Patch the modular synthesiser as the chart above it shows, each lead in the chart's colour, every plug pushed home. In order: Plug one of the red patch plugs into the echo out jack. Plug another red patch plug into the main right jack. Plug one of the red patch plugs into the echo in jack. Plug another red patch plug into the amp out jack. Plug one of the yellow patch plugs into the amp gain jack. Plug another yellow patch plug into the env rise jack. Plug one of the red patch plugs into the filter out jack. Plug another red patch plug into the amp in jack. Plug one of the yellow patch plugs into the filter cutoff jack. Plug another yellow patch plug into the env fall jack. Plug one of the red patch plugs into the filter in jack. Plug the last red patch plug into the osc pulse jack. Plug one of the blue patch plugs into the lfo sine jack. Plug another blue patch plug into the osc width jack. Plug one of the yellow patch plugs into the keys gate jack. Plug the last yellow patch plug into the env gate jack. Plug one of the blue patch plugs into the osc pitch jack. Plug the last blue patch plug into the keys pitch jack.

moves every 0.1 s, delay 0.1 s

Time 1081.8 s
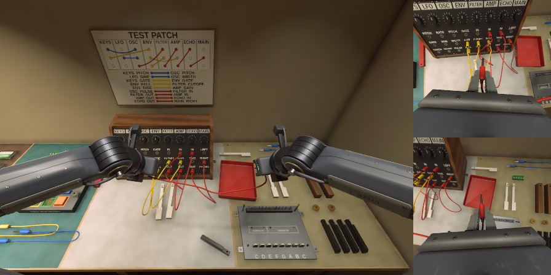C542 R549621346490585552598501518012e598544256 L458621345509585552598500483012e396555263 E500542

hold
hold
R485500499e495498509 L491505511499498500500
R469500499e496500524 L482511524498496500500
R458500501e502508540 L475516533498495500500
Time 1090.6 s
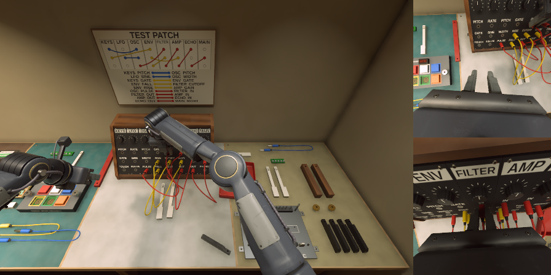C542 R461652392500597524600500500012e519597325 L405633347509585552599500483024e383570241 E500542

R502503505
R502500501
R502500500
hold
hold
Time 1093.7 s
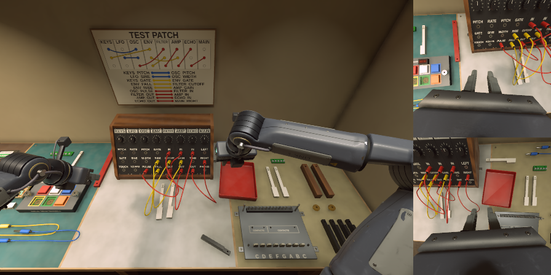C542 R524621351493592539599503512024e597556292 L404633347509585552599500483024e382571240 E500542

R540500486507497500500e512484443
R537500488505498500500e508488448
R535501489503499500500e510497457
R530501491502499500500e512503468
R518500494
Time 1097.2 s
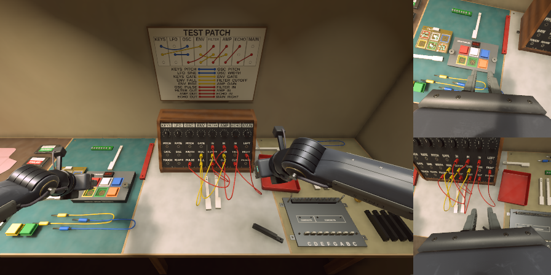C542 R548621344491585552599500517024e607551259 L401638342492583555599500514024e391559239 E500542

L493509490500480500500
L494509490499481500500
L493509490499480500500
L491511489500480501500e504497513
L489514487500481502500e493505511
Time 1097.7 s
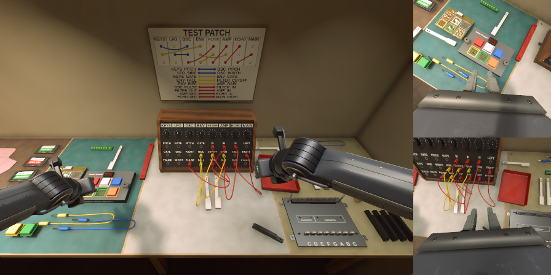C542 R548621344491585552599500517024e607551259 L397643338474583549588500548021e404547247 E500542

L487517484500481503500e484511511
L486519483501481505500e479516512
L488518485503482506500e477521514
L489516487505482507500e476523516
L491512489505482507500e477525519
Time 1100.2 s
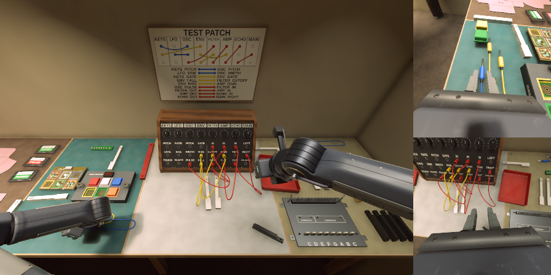C542 R548621344491585552598500517024e607551259 L368681322421562500500500600017e377592278 E500542

L497502499
L499501499500500500483
hold
hold
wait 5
L501485499
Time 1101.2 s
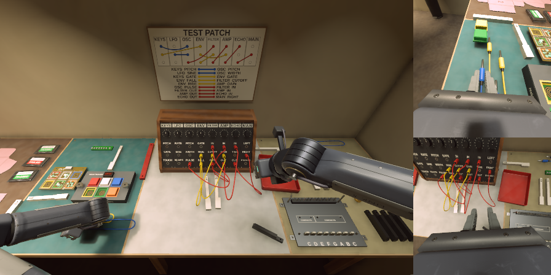C542 R548621344491585552598500517024e607551259 L366682323421561501501500600012e376593278 E500542

L502468500500501500500
L501454503499505500500e509462483
L500447506498509500500
L498446507497510499500
L496445508495509497500
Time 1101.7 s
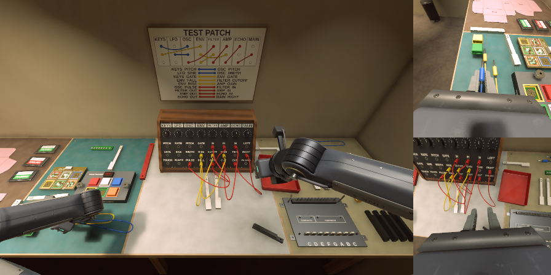C542 R548621344491585552599500517024e607551259 L366666324421562505507501600012e380578272 E500542

L497446507493508495500e527454473
L498445507492507495500e529459474
L497445506491507494500e530464478
L495446507491507493500e529470482
L493445508491507493500e525477486
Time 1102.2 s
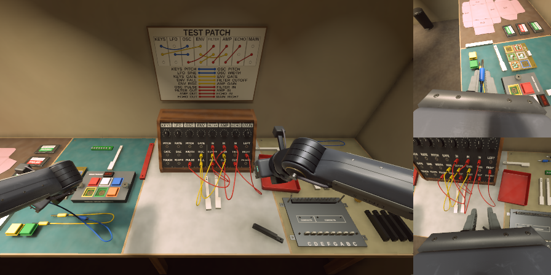C542 R548621344491585552599500517024e607551259 L365638328428569508522513597012e395555259 E500542

L492446508490507493500e519485491
L492447508490507493500e513490495
L492445508491508493500e507494498
L493444509492510494500e503498500
L494445509493512495500e499501503
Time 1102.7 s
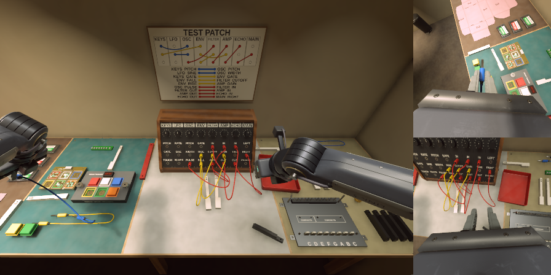C542 R548621344491585552599500517024e607551259 L361612333437578504535523591012e404547254 E500542

L496445509494513495500
L497447508495514496500
L498451508496514497500
L498459507498512498500
L498470506499509498500
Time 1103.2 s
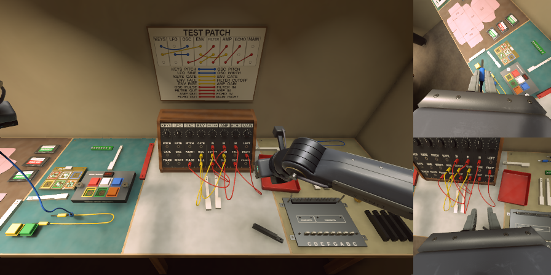C542 R548621344491585552599500517024e607551259 L359582338447584509559528576012e403548257 E500542

L497481504499506499500
L498487503499504500500
L500487502500504500500
L501483501500506499500
L503477502501508499500
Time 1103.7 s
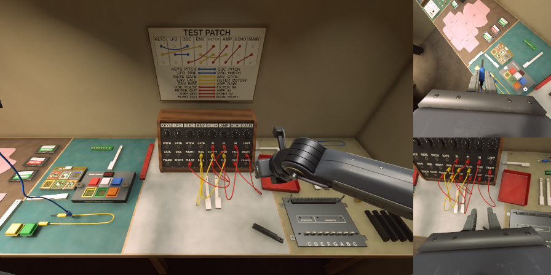C542 R548621344491585552599500517024e607551259 L358571341450586514568528568012e402550261 E500542

L506467504501512498500
L508456506501517498500
L510454506502519498500
L512458506503519498500
L516464505504519498500
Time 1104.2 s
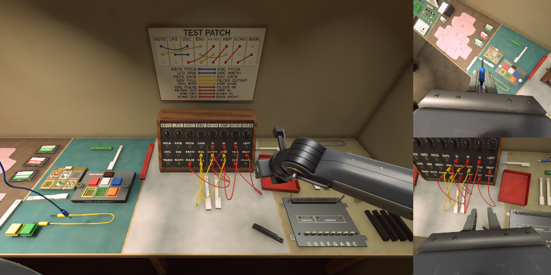C542 R548621344491585552599500517024e607551259 L360553344459587527583524550012e403550269 E500542

L520471504504519499500
L523479503505518499500
L526486503506518498500
L529491502506518497500
L533494502507519496500
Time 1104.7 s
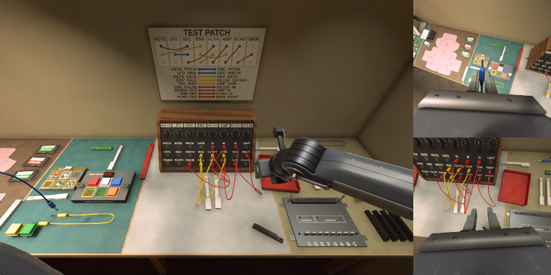C542 R548621344491585552599500517024e607551259 L371540347473585546596519521012e407549273 E500542

L536495501507518496500
R500500499499501500500 L539495500508517496500e492501475
R497502499496504500500 L543495500509517495500e491502476
R493504499492509499500 L546494499509517495500e491503477
R490506498489512499500 L547493498509517494500e491504481
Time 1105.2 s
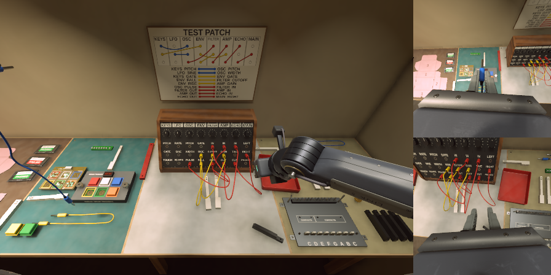C542 R548621344492586550599500515024e605550261 L390537348496578562599512491012e403548260 E500542

R489507498488514499503 L548494498509516494500
R488508498487515500500 L551493497510516493500
R488507498487514501506 L550492496510516493500
R488508497486514501500 L550492495511516492500
R488508497487515502504 L548492495511515492500
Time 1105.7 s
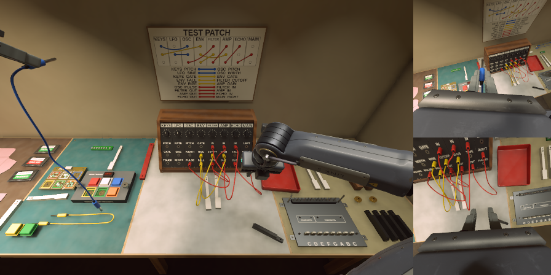C542 R542625343503595531600500490030e600551278 L416534348524566571593505464012e397553253 E500542

R488507498487515503500 L547492495511514492500e486515502
R488507498487515504506 L549491494511514491500e487514504
R488508498487514504500 L550491493511514490500e487514507
R488508498488514505506 L550491493511514490500e488515511
R488508498488515506500 L549491492510514490500e490514513
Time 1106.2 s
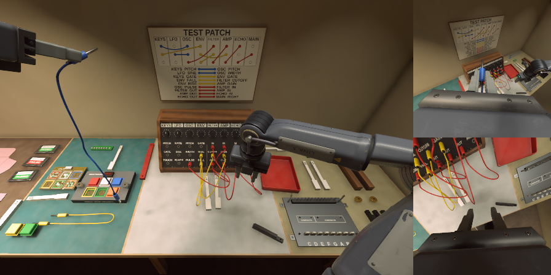C542 R535630343502600506593500464040e596557293 L441530345551546573582501442012e389561254 E500542

R488507498488515507508 L549491492510514490500e492512516
R488507498489514507500 L551492492510514490500e494511519
R488508499489514507509 L552493492509514490500e497510522
R488508499489515508500 L552494491507515491500
R489507499490515509510 L553494491505516492500e503510539
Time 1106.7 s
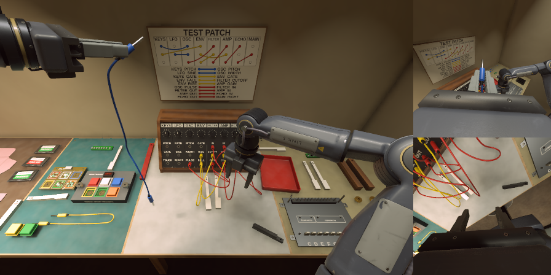C542 R529634342490598486581500441063e595564302 L467526342574522563565500424012e385567263 E500542

R488507498491515510500 L555496491504516494500e509507544
R488507498491514510511 L555497492503515496500e515501540
R488507498491514510500 L549498493502512498500e518495530
R489507499492514511508 L542498494501509498500e518495527
R490506498494513510500e515519503 L534498496e516493519
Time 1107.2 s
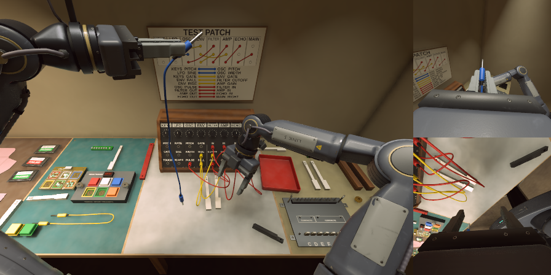C542 R522638342468591474562500422084e598570305 L494525338590511542542500409012e391568281 E500542

R492504499495510508500e515521504 L530499498e515489510
R495502499e509515503 L528499498500500500500e515486504
R498501499499502501500e503507502 L527500499e515486503
L523499499
L519499499
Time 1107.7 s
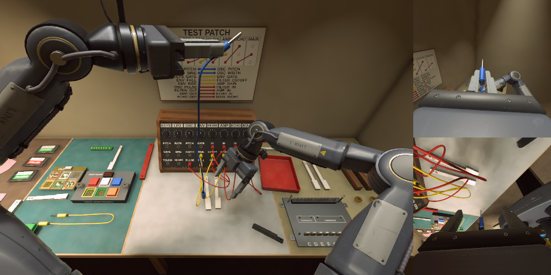C542 R518640342454585473550500413092e603577306 L511524338592510538539499408012e399563287 E500542

L510499499
hold
R500499499
hold
hold
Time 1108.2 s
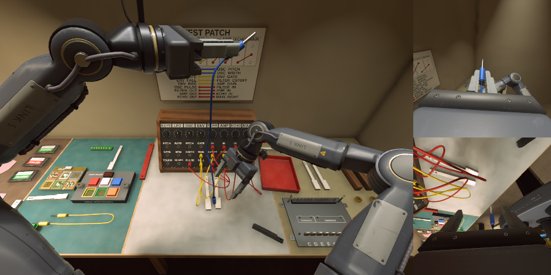C542 R518641341454585473550499413092e603578306 L516524338592510539539500408012e402560288 E500542

hold
L500500498
R499500499 L499500498
L499500498
hold
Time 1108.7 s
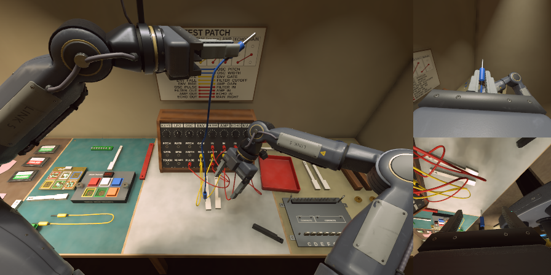C542 R518641342454585473550500413092e603577306 L516525338592510538539500408012e402560288 E500542

hold
hold
hold
hold
hold
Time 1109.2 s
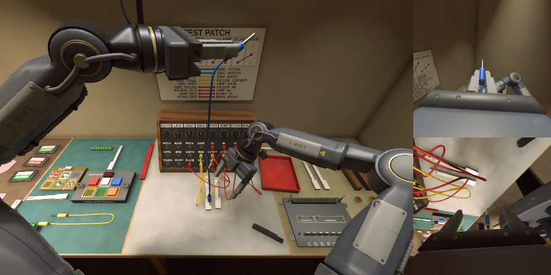C542 R518641342454585473550500413092e603578306 L516525338592510538539500408012e402560287 E500542

hold
hold
hold
hold
hold
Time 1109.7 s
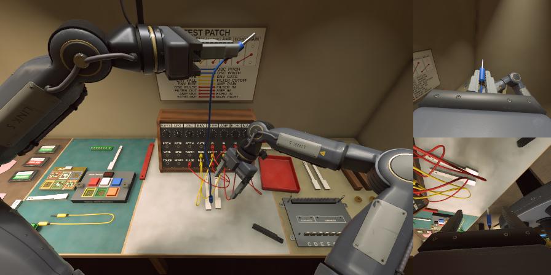C542 R518641342454585473550500413092e603578306 L516525338592510538539500408012e402560287 E500542

hold
hold
hold
hold
hold
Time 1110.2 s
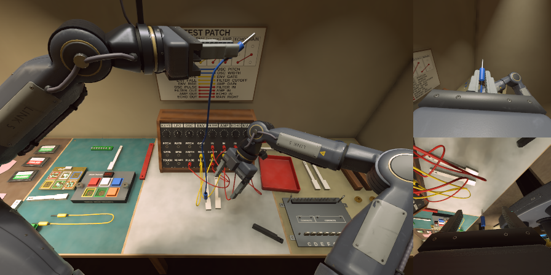C542 R518641342454585473550500413092e603578306 L516525338592510538539500408012e402560287 E500542

hold
R488500492
R475500484
R466500479
R466501479500500500478
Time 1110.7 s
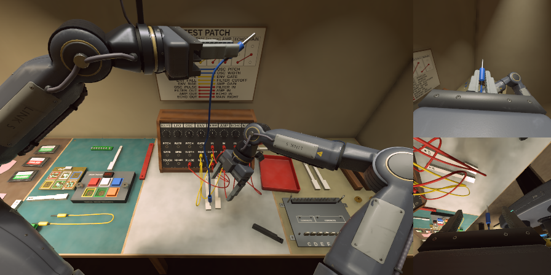C542 R515641340454585473550499413092e601577308 L516525338592510538539500408012e401560287 E500542

R473501483
R481500488500500501460
R488499492501500501460
R490499492500500500460
R491499494500500500461
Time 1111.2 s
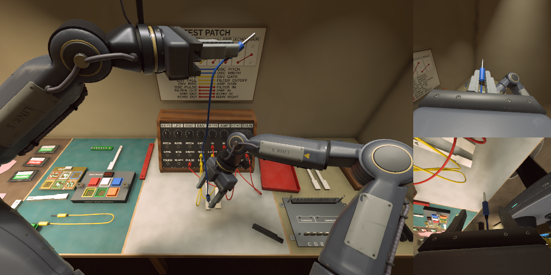C542 R501641331454585473550500413066e595575311 L516525338592510539539500408012e402560287 E500542

R492499495500500500463
R494500496
R496500496
R497499497
R499499498
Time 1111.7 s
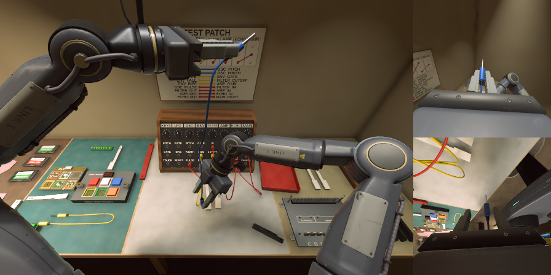C542 R497641329454585473550500413052e593574312 L516525338592510538539500408012e402560288 E500542

hold
hold
hold
hold
hold
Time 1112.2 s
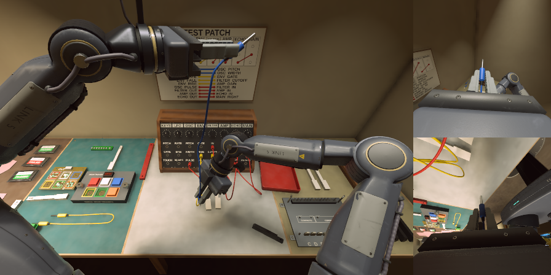C542 R497641329454585473550500413015e593574312 L516525338592510538539500408012e402560288 E500542

R500499499500500500484
hold
hold
hold
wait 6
R497495507502496497500 L487512500499496504500
